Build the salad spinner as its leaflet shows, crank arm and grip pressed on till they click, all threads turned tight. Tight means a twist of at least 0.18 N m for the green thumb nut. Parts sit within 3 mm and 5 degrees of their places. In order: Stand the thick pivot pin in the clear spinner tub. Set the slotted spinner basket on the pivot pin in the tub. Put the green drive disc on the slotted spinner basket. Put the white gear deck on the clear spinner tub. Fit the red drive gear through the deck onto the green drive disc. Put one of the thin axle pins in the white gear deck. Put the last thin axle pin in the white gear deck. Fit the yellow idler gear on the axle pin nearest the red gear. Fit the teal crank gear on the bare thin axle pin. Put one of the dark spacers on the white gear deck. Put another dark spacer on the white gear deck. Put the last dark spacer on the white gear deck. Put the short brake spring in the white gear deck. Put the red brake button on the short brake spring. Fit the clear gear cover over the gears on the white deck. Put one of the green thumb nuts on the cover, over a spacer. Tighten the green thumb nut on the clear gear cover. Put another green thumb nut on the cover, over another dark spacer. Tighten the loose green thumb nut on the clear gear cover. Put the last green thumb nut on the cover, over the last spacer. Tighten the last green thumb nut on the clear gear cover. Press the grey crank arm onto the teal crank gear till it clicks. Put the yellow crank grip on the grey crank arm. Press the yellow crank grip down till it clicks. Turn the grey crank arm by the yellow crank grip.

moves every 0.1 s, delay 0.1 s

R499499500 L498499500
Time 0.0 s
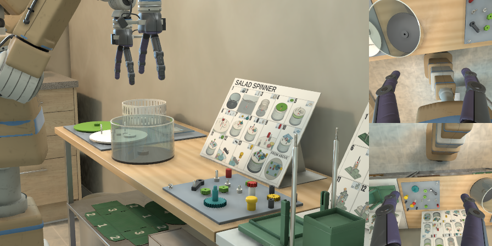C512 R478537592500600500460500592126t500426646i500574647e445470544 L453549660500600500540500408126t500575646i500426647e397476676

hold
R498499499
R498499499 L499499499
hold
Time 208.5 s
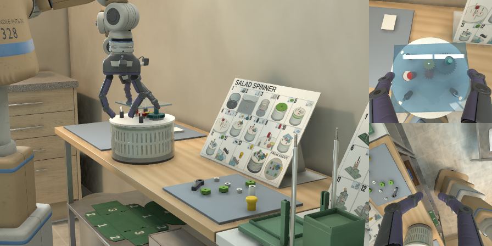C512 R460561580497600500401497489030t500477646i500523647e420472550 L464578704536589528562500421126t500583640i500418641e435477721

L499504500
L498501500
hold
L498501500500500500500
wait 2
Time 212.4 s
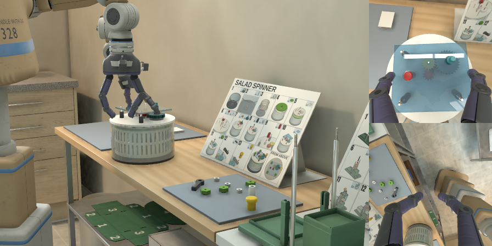C512 R460561580497600500401497489030t500477646i500523647e420472550 L464582704536589528562500421126t500584640i500418641e436482720

L498504500
L498502500
hold
hold
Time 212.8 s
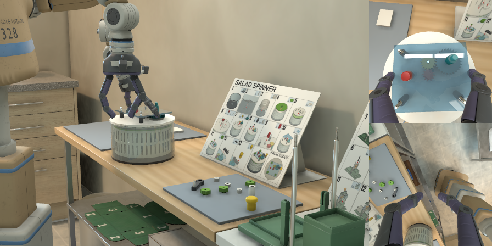C512 R460561580497600500401497489030t500477646i500523647e420472550 L463584704536589528561500421126t500584640i500418641e436483720

Rt500495500i500505499 Lt500483507i500525508
Lt500495503i500508504
Ri500504500 Lt500501499i500499499
Rt500498500 Lt500503498i500497498
Lt500504496i500495496
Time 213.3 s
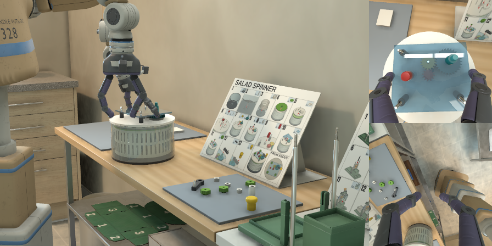C512 R460561580497600500401497489039t500472646i500527646e420472550 L463584704536589528561500421126t500586639i500416640e436483720

L499499500t500510492i500489493
Lt500508494i500491494
hold
Lt500501500
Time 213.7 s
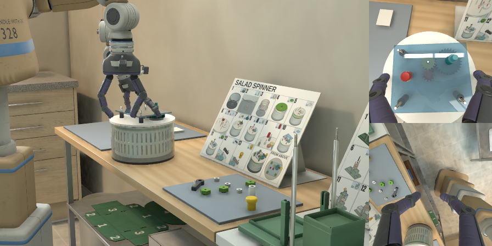C512 R460561580497600500401497489040t500471646i500528647e420472550 L464584704536589528561500421126t500595632i500407634e436483720

hold
L499497501
L499488501
L498476500
L498461500
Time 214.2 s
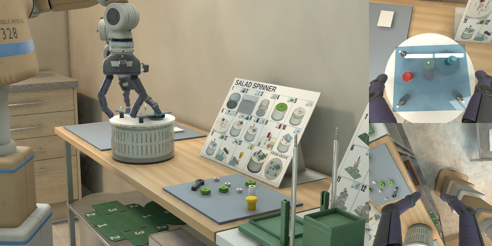C512 R460561580497600500401497489040t500471646i500528647e420472550 L464580704536589528561500421126t500595633i500406634e436479721

L499452500e491464506
L499456500
L498467500
L499483500
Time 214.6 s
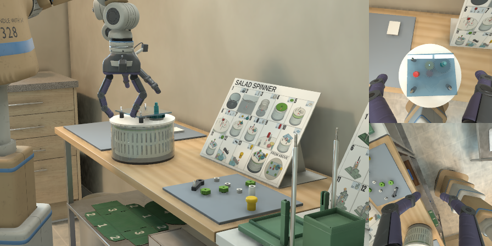C512 R459561580497600500401497489040t500471646i500528647e420472550 L463563704536589528561499421126t500595633i500406634e432467724

L499493500
hold
hold
hold
B500500504
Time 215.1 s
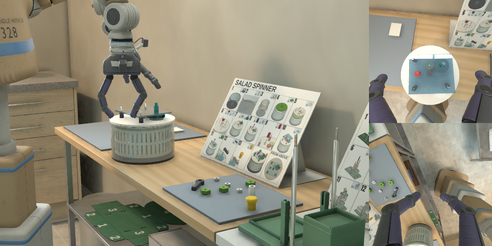C512 R460561580497600500401497489040t500471646i500528647e420472550 L464561704536589528561500421126t500595633i500406634e432466724

B500499511
L499498501 B500498520
B500497528
B500496537
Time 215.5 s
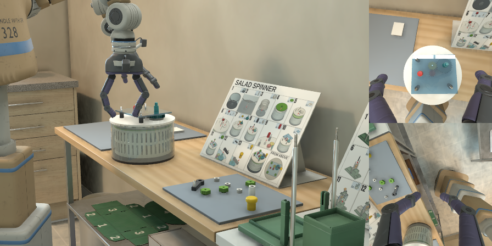C512 R462561584497600500401497485040t500471646i500528647e425472553 L461561708535589529565500424126t500595633i500406634e427465727

B500495543
B500494551
B500493557
B500493564
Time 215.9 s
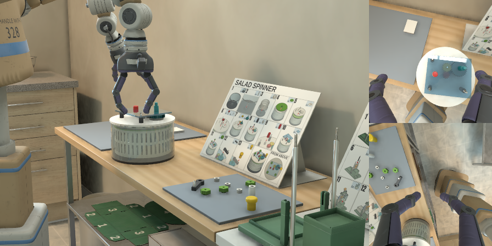C512 R469561597497600500404497472040t500471646i500528647e437472562 L451561719531589534574500433126t500595633i500406634e414465735

B501492570
B501492574
B500492577
B500491580
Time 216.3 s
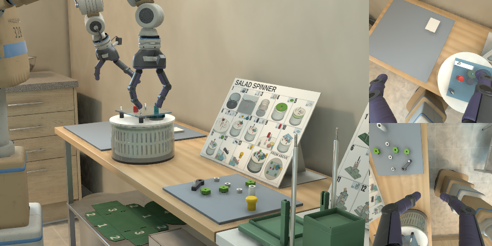C512 R476561618497600499412497453040t500471646i500528647e453472578 L434561734523589539586500450126t500595633i500406634e394465742

B501491583
B501491586
B500491585
B500490585
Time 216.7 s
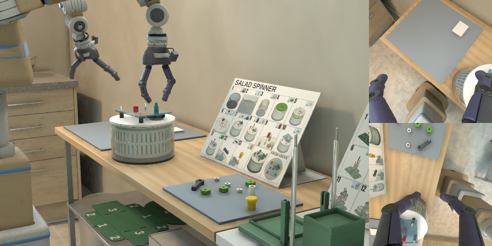C512 R479561645497600498426497433040t500471646i500528647e466472601 L409561747513589544596500472126t500595633i500406634e368465745

B501490583
B501491583
B501492579
B500492578
